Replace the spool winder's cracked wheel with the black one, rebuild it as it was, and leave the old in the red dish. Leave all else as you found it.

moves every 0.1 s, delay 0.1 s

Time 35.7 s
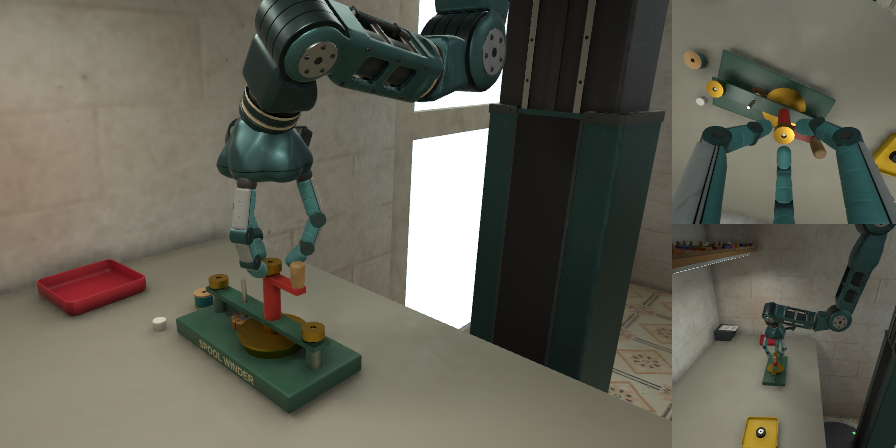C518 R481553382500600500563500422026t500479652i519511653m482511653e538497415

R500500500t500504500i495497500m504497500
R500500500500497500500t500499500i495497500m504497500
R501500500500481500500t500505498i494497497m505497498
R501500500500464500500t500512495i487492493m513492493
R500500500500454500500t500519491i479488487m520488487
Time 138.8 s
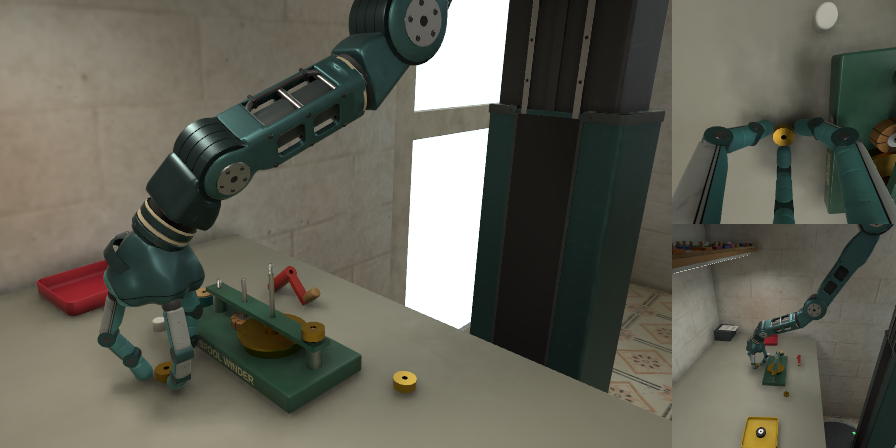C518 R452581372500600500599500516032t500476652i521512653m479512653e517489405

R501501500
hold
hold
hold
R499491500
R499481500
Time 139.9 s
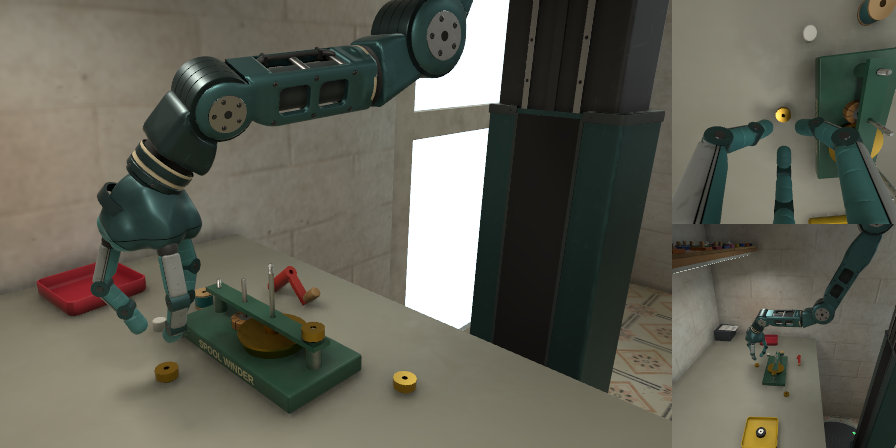C518 R454562372500600500599500513032t500476652i521512653m479512653e526494411

R522482498500516499500t500499500
R525489498500519499500
R526492498501519500500
R526495498501518500500
R526496498500518500500
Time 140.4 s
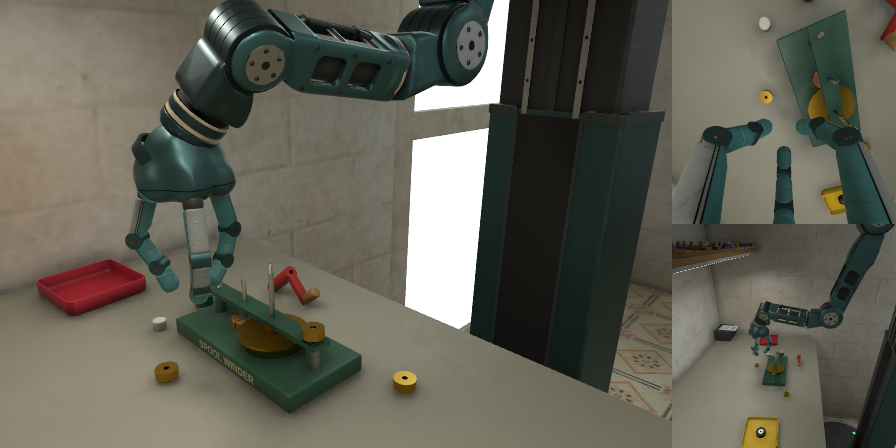C518 R467553371499600500598501481034t500475652i522513653m478513653e533496412

R525497499500519499500
R526498499500519499500
R525498498500518500500
R526499498500518500500
R526500498500519499500
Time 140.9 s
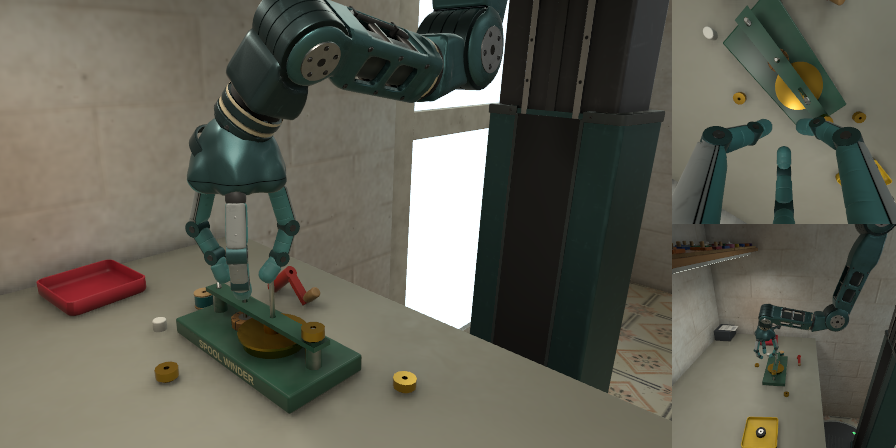C518 R480552370499600500587501450034t500475652i522513653m478513653e538497412

R526501498500519499500
R525504498500518499500
R524508499501517499500
R519514499501514499500
R513516499500509500500
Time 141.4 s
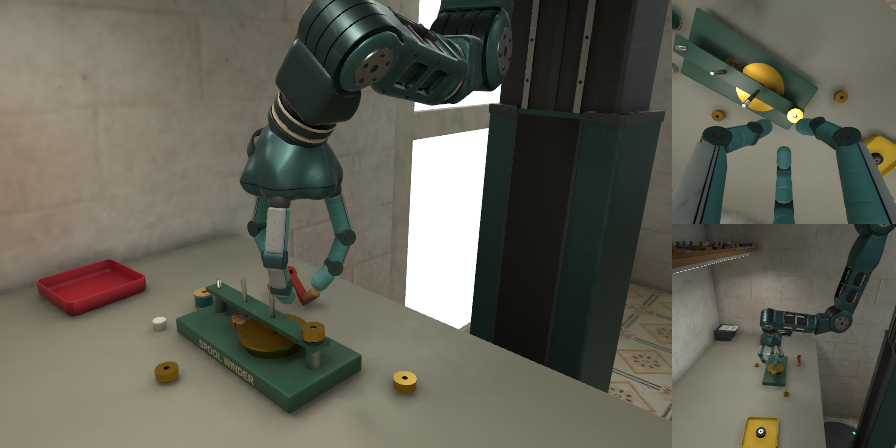C518 R491554370499600500569501428034t500475652i522513653m478513653e540497412

R506511500
R502504500500501499500
hold
hold
hold
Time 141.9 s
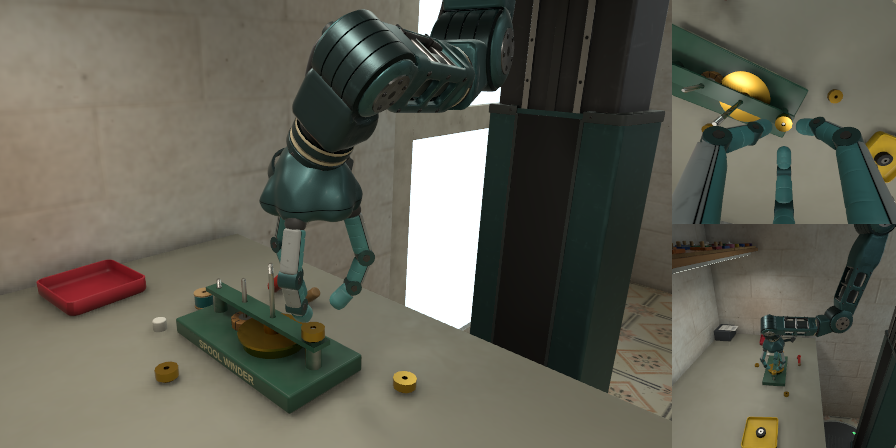C518 R494558369500600500565500424034t500475652i522513653m478513653e541497411

R500509500
R500517500
R500521500
R499519499t500502500i496498499m503498499
R500513500t500508500i494497499m505497499
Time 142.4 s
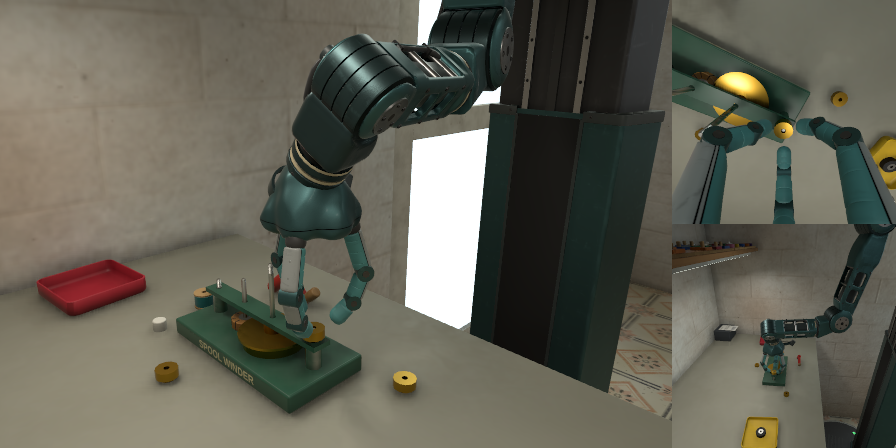C518 R494566369500600500565500424033t500475652i522512653m478512653e540497410

Rt500510500m505497500
Rt500505500i496497500
R500500500500497500500t500499499i499499500m504498500
R500500499500479500500t500498499i501500500m504497500
R501500499500459500500t500509497i492495496m508496496
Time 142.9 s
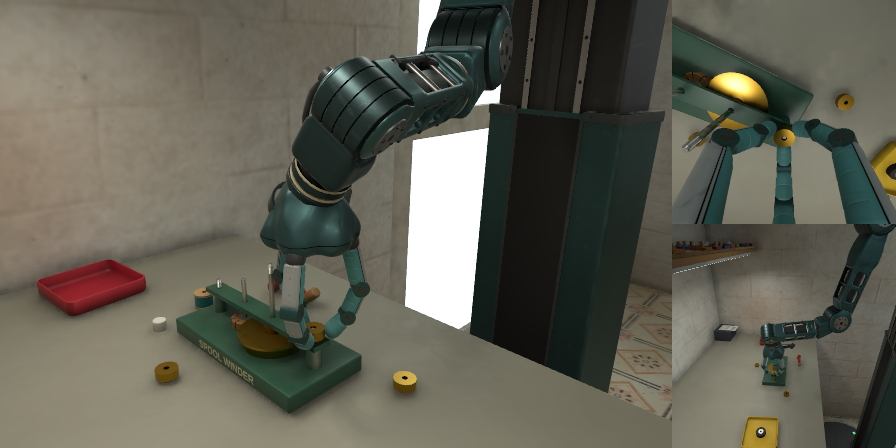C518 R494567369500600500568500426023t500480653i517510653m483510653e541497412

R501500501499448500500t500517494i483490491m515491491
R501500502499446500500t500521490i476486485m522488485
R501500502499445500500i477487486
R501500501500446500500
R500500502500450501500t500519491
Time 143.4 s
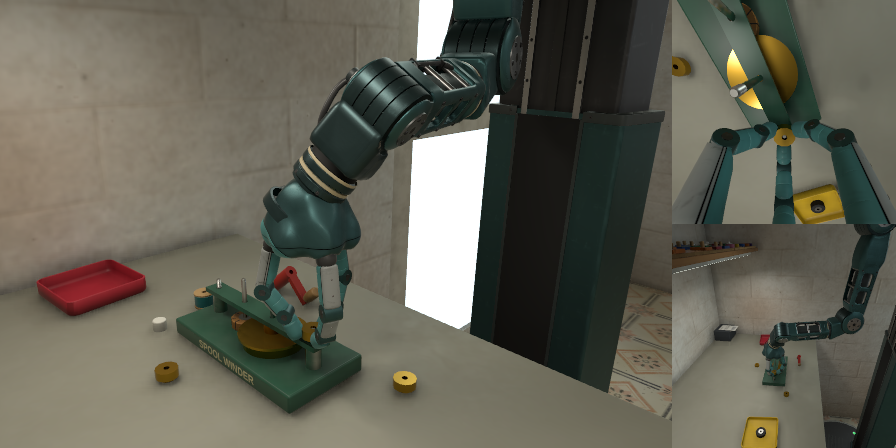C518 R494567369501600500598499518019t500483652i516509652m486508651e549499425

R500500502500453500500m520489487
R500499502499465500500
R499499501499482500500
hold
hold
